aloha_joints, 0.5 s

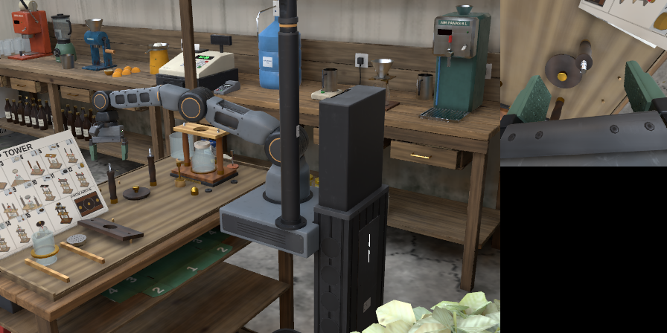R joints -15 63 34 11 86 70, 650 201 179, -11 17 -98, 82 57 0, 94. Torso joints 537. Base. Camera -904 1451 833, 57 -75 -34, -80 -60 -4
[-0.270, 1.103, 0.596, 0.193, 1.506, 1.219, 1.00, 0.537, 0.000, 0.000, 0.000]

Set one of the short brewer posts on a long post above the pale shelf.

[-0.283, 1.131, 0.714, 0.197, 1.362, 1.203, 0.47, 0.537, 0.000, 0.000, 0.000]
